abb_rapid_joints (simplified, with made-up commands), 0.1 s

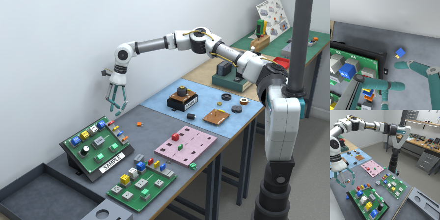R joints 110 42 -123 55 -57 65 -37, 751 -301 165, 23 21 -95, -71 -63 -31, 51, tips 0 37 173, 25 15 199, -25 14 199. Torso joints 326. Base. Camera 305 1233 1118, 10 -85 -52, -99 -11 -2
MoveAbsJ [109.5,42.1,-122.6,55.4,-56.7,64.7,-37.1], v10, fine, tool0;
g_MoveTo 50.9;
Set_thumb [0.0,37.3,172.8];
Set_index [25.5,14.7,199.5];
Set_middle [-25.1,14.2,199.5];
Set_torso [326.1];
Set_base [0.0,0.0,0.0];

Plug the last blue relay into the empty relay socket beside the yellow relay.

MoveAbsJ [104.7,44.2,-122.1,54.8,-57.0,53.9,-29.8], v300, fine, tool0;
g_MoveTo 50.6;
Set_thumb [0.0,37.9,173.2];
Set_index [26.2,14.4,199.5];
Set_middle [-24.9,14.2,199.5];
Set_base [0.0,0.1,0.0];
